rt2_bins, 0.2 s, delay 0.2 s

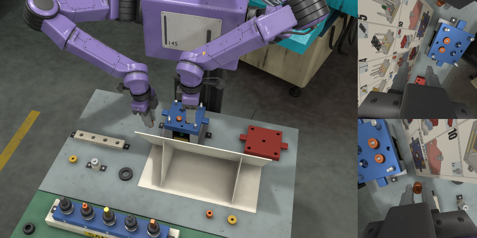R 315 -100 971, 2 17 -99, 100 -10 0, 21. L 328 52 1061, 0 3 -100, -99 -12 -1, 38. Base. Camera 1103 201 1975, -62 -15 -77, -24 97 0

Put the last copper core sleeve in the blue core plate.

0 103 153 132 128 127 144 254 163 138 142 129 129 141 152 128 128 128
